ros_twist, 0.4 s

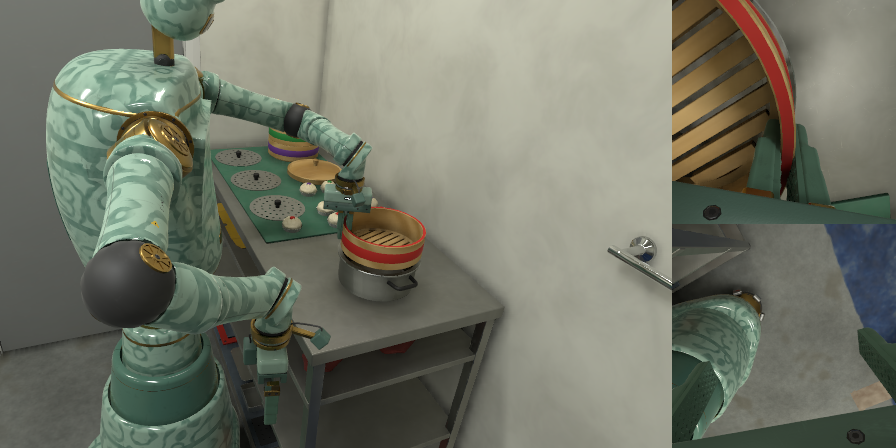R 239 -380 892, -1 0 -100, 1 -100 0, 110. L 443 6 992, 1 -1 -100, -98 19 -1, 6. Base. Camera 176 -1009 1579, 21 86 -47, 98 -18 10

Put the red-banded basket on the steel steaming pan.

right_twist: {linear: {x: 0.000, y: 0.000, z: 0.000}, angular: {x: 0.00, y: 0.00, z: 0.00}}
right_gripper: {position: 0.110}
left_twist: {linear: {x: 0.000, y: 0.001, z: -0.032}, angular: {x: 0.00, y: 0.00, z: 0.00}}
left_gripper: {position: 0.000}
cmd_vel: {linear: {x: 0.000, y: 0.000}, angular: {z: 0.000}}
